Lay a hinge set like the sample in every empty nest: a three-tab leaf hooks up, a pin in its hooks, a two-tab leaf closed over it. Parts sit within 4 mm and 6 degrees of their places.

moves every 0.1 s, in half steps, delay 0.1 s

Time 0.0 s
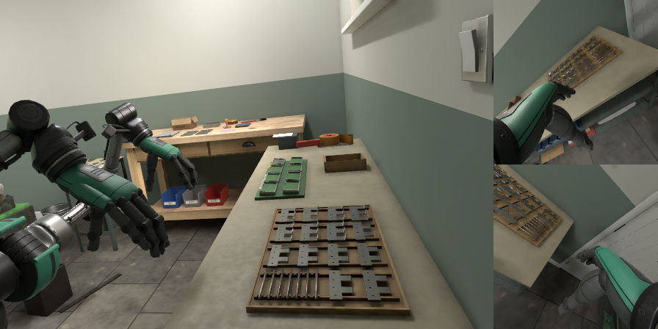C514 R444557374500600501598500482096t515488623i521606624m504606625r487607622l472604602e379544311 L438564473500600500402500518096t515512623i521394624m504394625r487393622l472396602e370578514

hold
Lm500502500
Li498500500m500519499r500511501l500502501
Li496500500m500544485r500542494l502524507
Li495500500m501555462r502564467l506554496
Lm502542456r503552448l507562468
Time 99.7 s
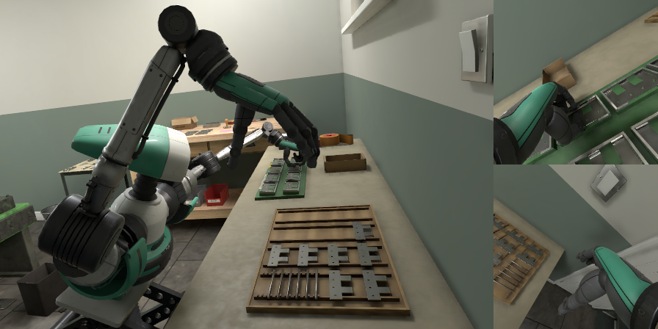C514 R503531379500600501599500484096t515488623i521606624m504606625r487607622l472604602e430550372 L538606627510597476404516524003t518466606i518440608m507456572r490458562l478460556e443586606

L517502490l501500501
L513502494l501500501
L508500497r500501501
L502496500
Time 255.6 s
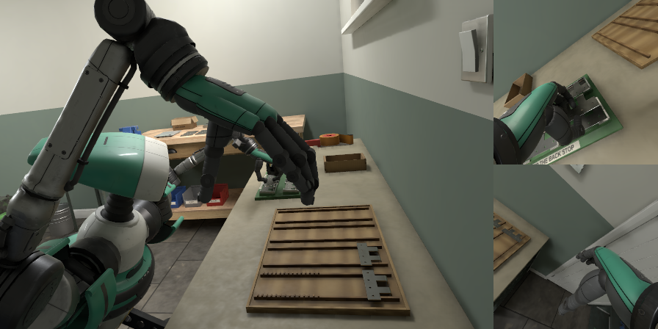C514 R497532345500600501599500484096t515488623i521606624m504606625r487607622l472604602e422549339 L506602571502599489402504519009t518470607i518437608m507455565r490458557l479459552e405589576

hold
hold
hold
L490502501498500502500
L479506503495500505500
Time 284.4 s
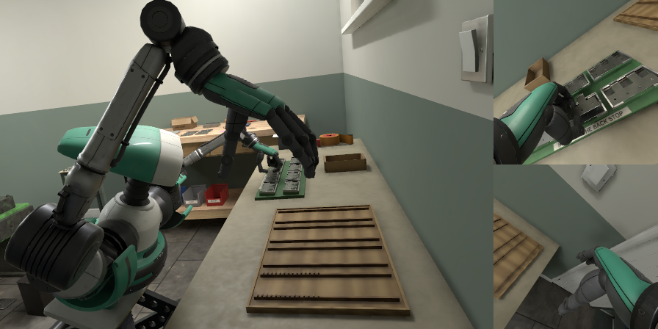C514 R501531367500600501599500484096t515488623i521606624m504606625r487607622l472604602e426549361 L507602602501599488402503518009t518470607i518437608m507455565r490458558l478459552e408587598

L496516501
L500516500
L500512498
hold
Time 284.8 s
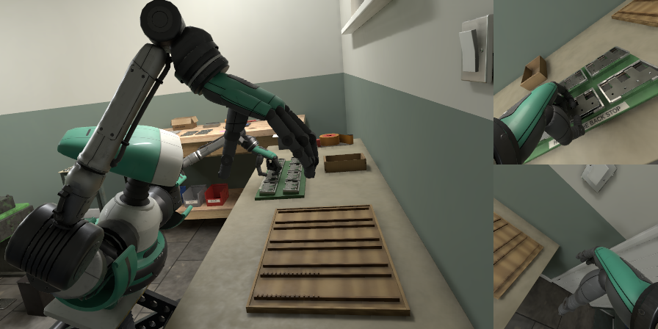C514 R501531367500600501599500484096t515488623i521606624m504606625r487607622l472604602e426549361 L507606602501599487402503518009t518470607i518438607m507455565r490458558l478459552e406587598

L500502500
hold
hold
Li500503499
Lt500499500i500501500
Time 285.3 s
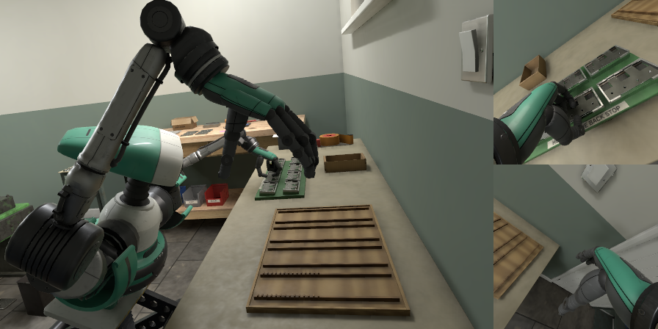C514 R501531367500600501599500484096t515488623i521606624m504606625r487607622l472604602e426549361 L507606602501599487402503518009t518470607i518438608m507455565r490458558l478459552e406587598

Lt500501500i500499500
Lt500502500i500499500
Lt500503500i500498499
Lt500503500i500497500
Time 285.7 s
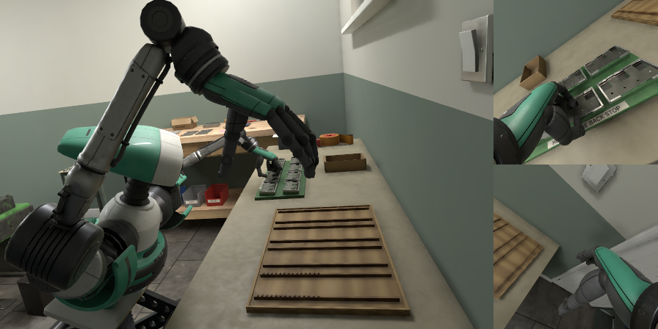C514 R501531367500600501599500484096t515488623i521606624m504606625r487607622l472604602e426549361 L507606602501599487402503518011t517472607i518436608m507455565r490458558l478459552e406587598

Lt500504500i500495500
Lt500502500
Lm500501502r500500502l500500502
Li499499500m500501505r500501504
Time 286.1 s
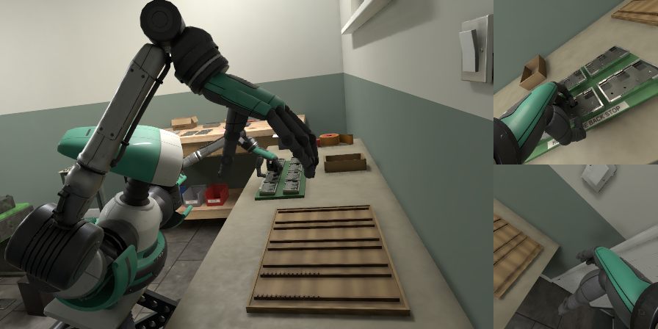C514 R501531367500600501599500484096t515488623i521606624m504606625r487607622l472604602e426549361 L507606602501599487402503518017t518475607i518432608m507455565r490458558l478459552e406587598

L498500500m500500506l501503503
L496502501m500500506r499500504l501502503
L494502501m500500504r499499503l501501503
L494500501m500500503r500500502l500500502
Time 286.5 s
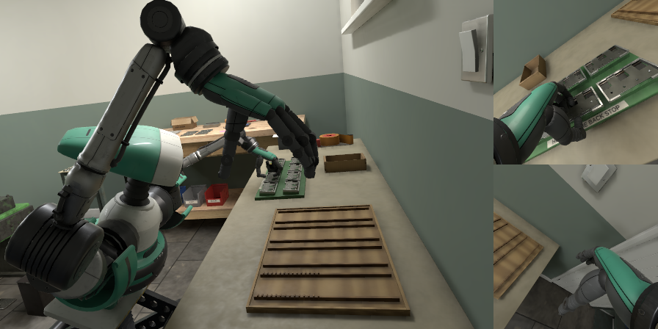C514 R501531367500600501599500484096t515488623i521606624m504606625r487607622l472604602e426549361 L506607602501599487402503518016t517475607i517431608m507456572r490459563l479461557e405587598

L494500501r500500502l500500502
L494498501
L498496500r500501501
L500490500r500501501l500500501
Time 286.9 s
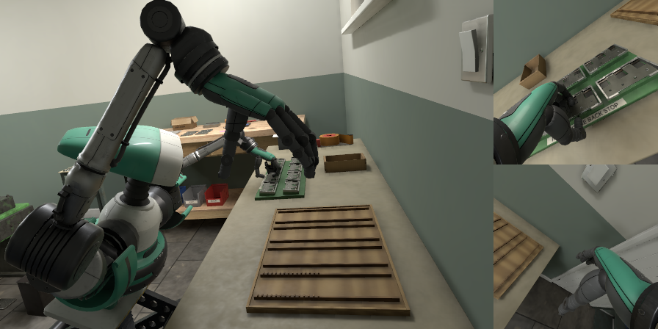C514 R501531367500600501599500484096t515488623i521606624m504606625r487607622l472604602e426549361 L505607603501599487402503518017t517475607i517431608m507456574r490459565l479461559e404587598

L500486500
L500476502502500500500
L501468506504500499500
L505464525504502497500
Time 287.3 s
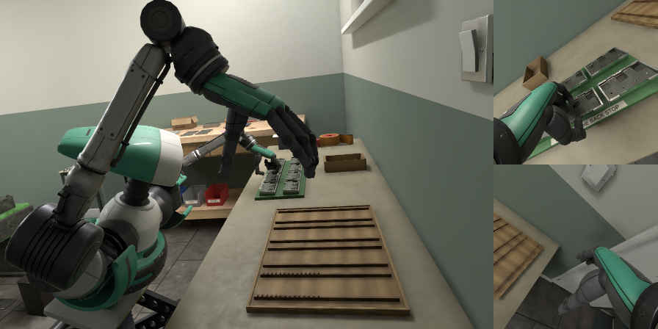C514 R501531367500600501599500484096t515488623i521606624m504606625r487607622l472604602e426549361 L505602603501599489402503518017t517475607i517431608m507456574r490460566l478461559e406587598

L510468548505502495500
L515478573505502495500
L519490587507504495500
L517500585507504495500
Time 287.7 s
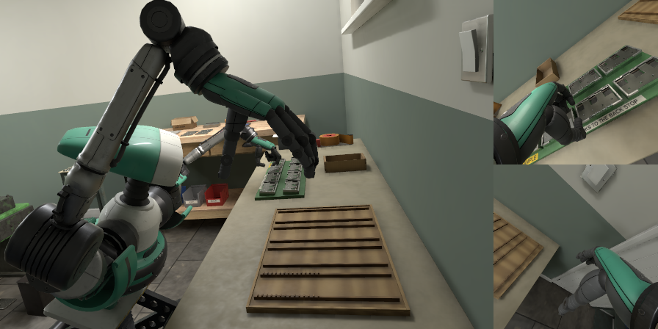C514 R501531367500600501599500484096t515488623i521606624m504606625r487607622l472604602e426549361 L508597617505600492402506521017t517475607i517431608m507456574r490460566l479461559e413586599

L515508573507504495500
L511512558507502495500
L508516543507502495500
L506516529505502495500
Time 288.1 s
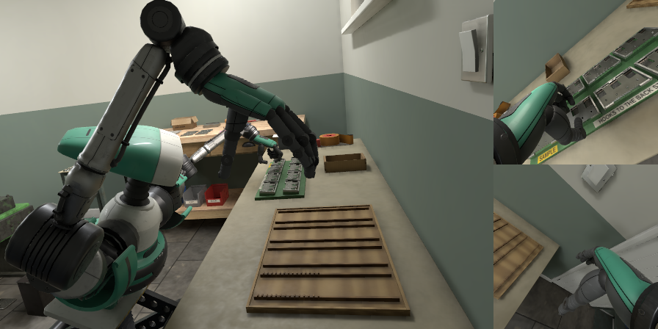C514 R501531367500600501599500484096t515488623i521606624m504606625r487607622l472604602e426549361 L511600630508600496403509523017t517475607i517431608m507456574r490460566l478461559e420585599

L504510517505502495500
L501504506
hold
hold
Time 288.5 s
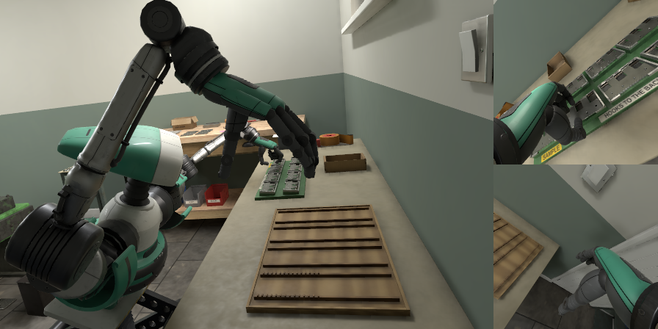C514 R501531367500600501599500484096t515488623i521606624m504606625r487607622l472604602e426549361 L511601632510599498404511525017t517475607i517431608m507456574r490460566l479461559e419586599

L498512500498498500500
L496522499494498499500
L496524499
L498518498
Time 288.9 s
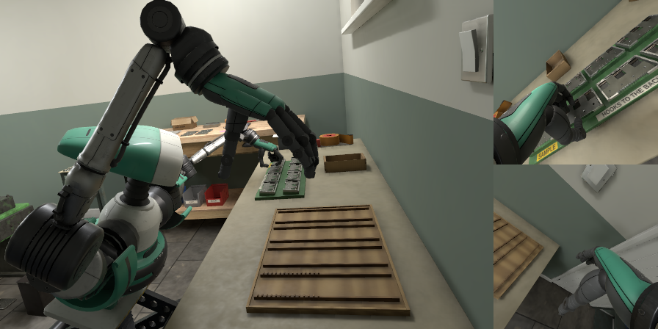C514 R501531367500600501599500484096t515488623i521606624m504606625r487607622l472604602e426549361 L511605632511599495403511523017t517475607i517431608m507456574r490460566l479461559e418586599

L500512498
L500506500
hold
hold
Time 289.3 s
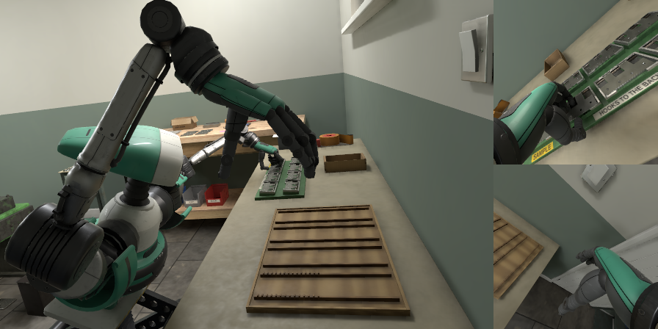C514 R501531367500600501599500484096t515488623i521606624m504606625r487607622l472604602e426549361 L511607632511599495403511523017t517475607i517431608m507456574r490460566l479461559e417586599

hold
Lt500495500i501505500
hold
Li501505500
Li500505500
Lt500502499i500501499
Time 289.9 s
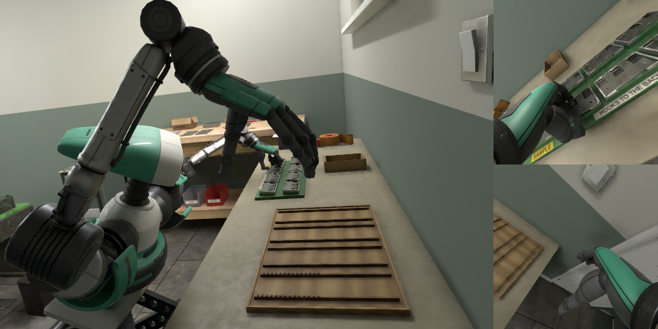C514 R501531367500600501599500484096t515488623i521606624m504606625r487607622l472604602e426549361 L511607632511599495403511523010t518471607i518436608m507456574r490460566l479461559e417586599

Lt500501498i500503498m500500499r500500499l500499499
Lt500498498i501503498m500500497r500500497l501500497
Lt500498499l501499497
Lt500497499i500504499m500500497r500500497
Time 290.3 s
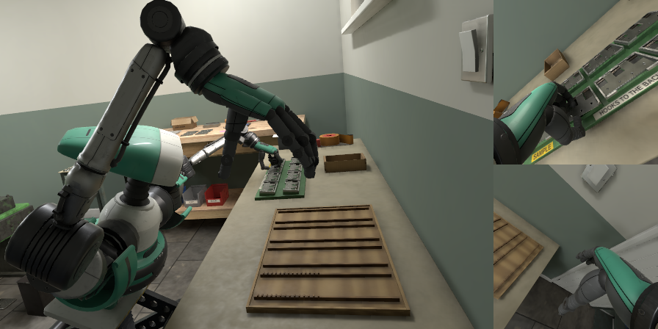C514 R501531367500600501599500484096t515488623i521606624m504606625r487607622l472604602e426549361 L511607632511599495403511523010t517472606i518438607m507456573r490460565l478461558e417586599

L500498500t500497499i500504499m500500497r500500497l501500498
L500494500m500500497l500500498
L500490500m500500497r500500497l500500498
L504486501500498502500
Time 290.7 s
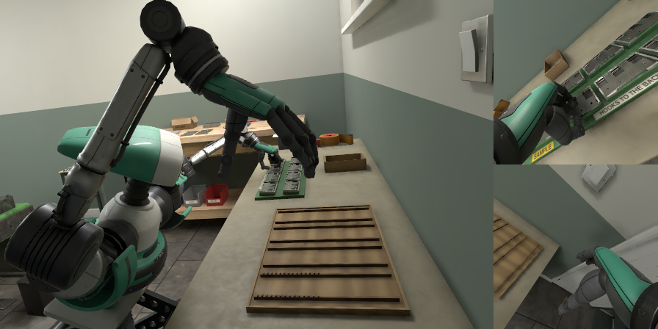C514 R501531367500600501599500484096t515488623i521606624m504606625r487607622l472604602e426549361 L511606632511599495403511523009t517470607i518437608m507456568r490460561l479461555e417586599

L510484497499496506500m500500497r500499498l500499498
L519484496499494510500
L525484497499492510500
L523488497499494508500m500499499r500499499l500499499
